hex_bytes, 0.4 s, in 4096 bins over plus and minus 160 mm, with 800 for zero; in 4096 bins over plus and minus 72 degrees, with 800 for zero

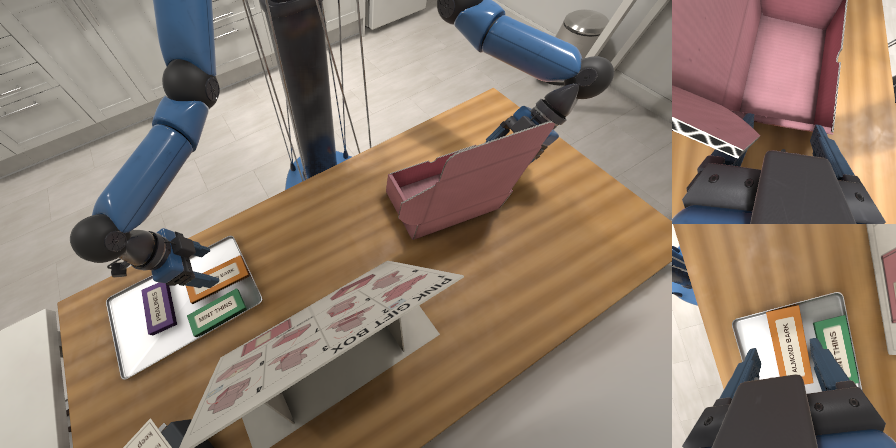R -325 620 247, 30 94 15, 44 0 -90, 70. L 351 607 497, -51 84 -18, -35 0 94, 80. Base. Camera 692, -6 87 48, 100 6 0

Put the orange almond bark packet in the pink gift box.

7518208918038007F9427800800800800800800256800800800
